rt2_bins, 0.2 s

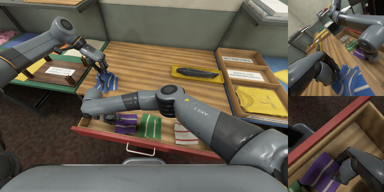R 375 150 687, -5 -78 -63, -5 63 -77, 14, tips 17 31 123, 25 63 125, 6 61 124, -13 40 66. L 578 237 897, 0 0 -100, 18 98 0, 0, tips 17 -43 121, 24 -58 124, 6 -54 123, -14 -42 56. Base. Head 0 55. Camera 122 0 1306, 57 0 -82, 0 -100 0

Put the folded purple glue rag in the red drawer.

0 128 128 128 128 128 128 201 128 127 128 128 129 128 128 131 128 128 128 128 128 128 128 128 128 128 255 128 128 128 128 128 128 128 128 128 128 128 128 128 128 128 128 128
